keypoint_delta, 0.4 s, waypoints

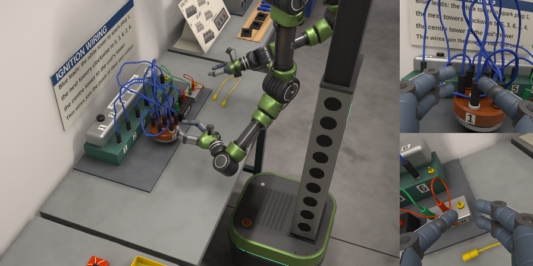R 57 1304 1790, -75 53 39, 55 17 82, 20, tips 0 -19 146, 12 18 146, -12 18 146. L -71 1284 1413, -87 -16 47, 47 0 88, 28, tips 0 23 146, 12 -22 147, -12 -22 147. Base. Camera 1420, 0 68 73, 100 0 0

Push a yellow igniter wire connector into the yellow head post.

R491492497511515508525520507t500500500i500500500m500500500 L500500500498500496502500504t500500500i500501500 B500500500
